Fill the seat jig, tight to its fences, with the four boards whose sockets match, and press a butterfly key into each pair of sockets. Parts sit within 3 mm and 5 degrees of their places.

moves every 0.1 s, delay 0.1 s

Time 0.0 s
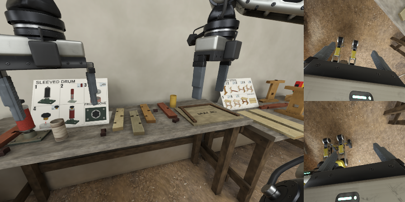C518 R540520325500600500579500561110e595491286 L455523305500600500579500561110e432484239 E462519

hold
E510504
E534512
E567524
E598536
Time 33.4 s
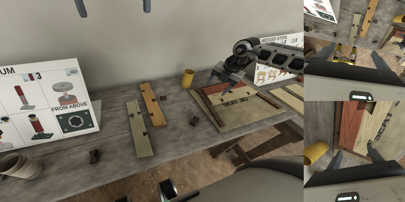C547 R576597357493599508575510435075e615536290 L485512321500600500595500530110e440473266 E482548

R452501495498482498500
R452501495498482499500
R451501495499482499500
R451501495499481498500
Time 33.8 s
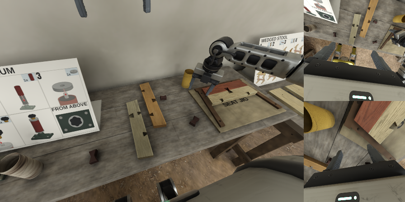C547 R555598355494600504590507458075e607541300 L485512321500600500595500530110e440473266 E482548

R451501495499481498500
R451501495499482498500
R452500496499482499500
R451500496499482499500
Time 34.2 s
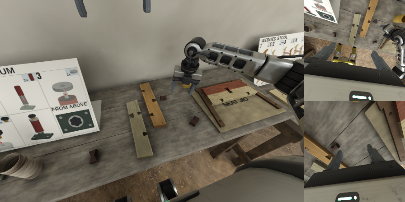C547 R533598353497600501599504485075e594544311 L485512321500600500595500530110e440473266 E482548

R451501495500482498500
R451501495500482499500
R452504495500482499500
R454508496500483499500
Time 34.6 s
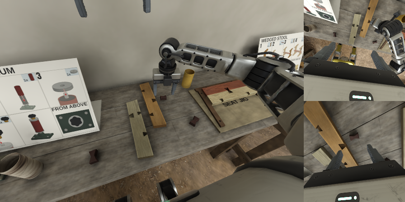C547 R511599351499600500599501513075e576546319 L485512321500600500595500530110e440473266 E482548

R465514497500487499500
R478517498500491500500
R490513499
R498507500
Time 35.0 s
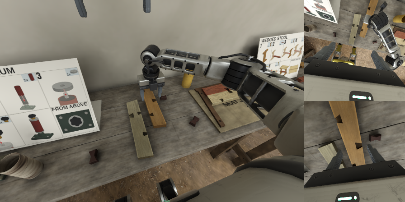C547 R501604350500600499596500527075e567548321 L485512321500600500595500530110e440473266 E482548

hold
hold
hold
R500509500
R500519500
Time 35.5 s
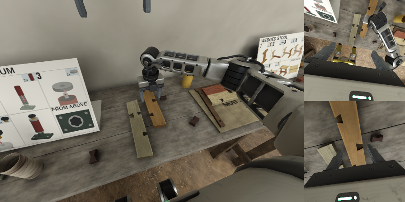C547 R501606351499600500596501527075e566550320 L485512321500600500595500530110e440473266 E482548

R500519500500500499500
R500513501
R500507500
hold
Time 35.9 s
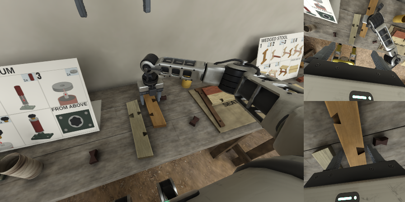C547 R501613351501600500596500527075e565552320 L485512321500600500595500530110e440473266 E482548

hold
R500500500500500500460
R501500500500500500460
R500500500500500500460
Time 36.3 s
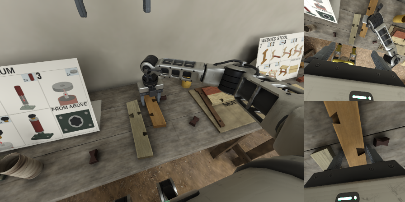C547 R501613351501600500596500527057e565552320 L485512321500600500595500530110e440473266 E482548

R500500500500500500490
R500500500500500500490
R500500500500500500490
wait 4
R500485500
R501469500
R506461497500502500500
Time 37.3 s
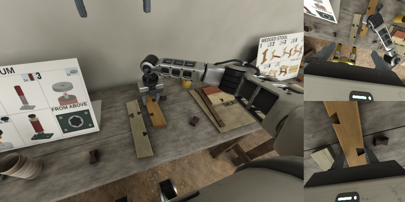C547 R501611350500600500596500527057e566551320 L485512321500600500595500530110e440473266 E482548

R512463492500505500500
R524476485500510500500
R534491479500514500500
R542499476500517500500
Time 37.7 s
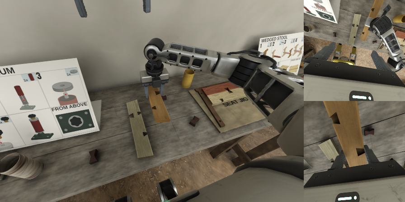C547 R507597347500600500598500519057e573546320 L485512321500600500595500530110e440473266 E482548

R546500476499518499500
R547501478499519499500
R548501481499519500500
R549501484499519500500
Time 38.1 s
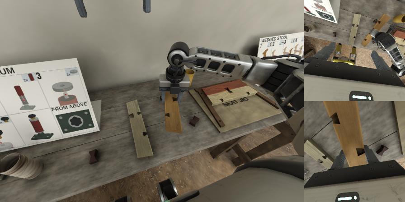C547 R526597337501600500600499492057e593545311 L485512321500600500595500530110e440473266 E482548

R549500486499519500500
R548500489500519500500
R548500492500519500500
R549501496500519500500
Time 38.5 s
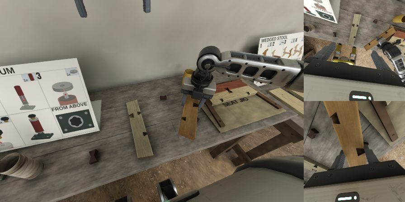C547 R550597330500600499592500460057e614538292 L485512321500600500595500530110e440473266 E482548

R549501498499519499500
R550500501499519499500
R550500503500519500500
R550500506500519500500
